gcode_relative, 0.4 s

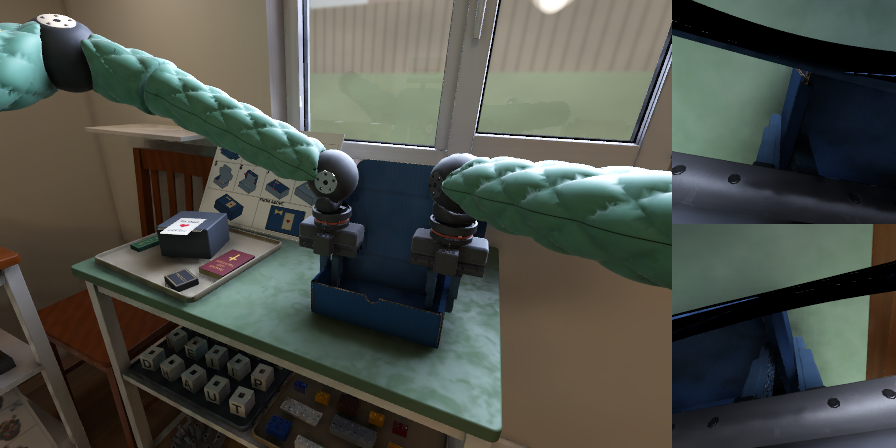R 796 -319 795, 0 0 -100, 14 -99 0, 22. L 763 -118 784, 1 1 -100, 14 -99 0, 9. Base. Camera 306 -401 1121, 80 48 -37, 52 -85 2

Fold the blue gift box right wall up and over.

T1 G91 G1 X1.0 Y-4.3 Z-2.5 A0.2 B0.0 C0.0 S9.9
T2 G91 G1 X0.0 Y0.0 Z0.0 A0.0 B0.0 C0.0 S4.1
